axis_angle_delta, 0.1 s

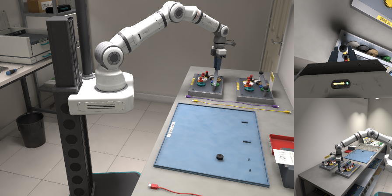R 692 323 94, -1 0 -100, 14 -99 0, 31. Base. Camera 174 -1234 615, 5 91 -42, 100 -5 0

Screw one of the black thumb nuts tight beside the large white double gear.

position: 0.0 0.0 0.0; rotation: 0.00 0.00 1.00 5.5
base: 0.0 0.0 0.0
